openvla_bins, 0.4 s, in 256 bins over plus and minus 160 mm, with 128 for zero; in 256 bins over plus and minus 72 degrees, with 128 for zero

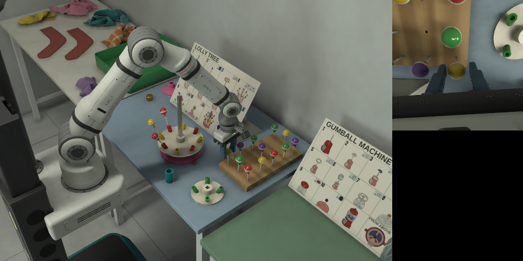R 121 81 1629, 3 75 66, -73 47 -50, 40. Base. Camera 1191, 0 -77 -64

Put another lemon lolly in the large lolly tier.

128 129 130 128 128 128 51 128 128 128
